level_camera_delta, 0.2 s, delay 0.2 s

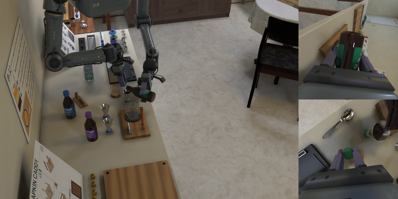R -179 1182 1636, 19 97 -18, -20 -14 -97, 31. L -62 1154 1468, -19 31 -93, -9 -95 -30, 62. Base. Camera 1251, -2 62 78, 100 3 0

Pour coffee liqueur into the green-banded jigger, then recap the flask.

R500500500500500500489 L500512500507500512479 B500500500
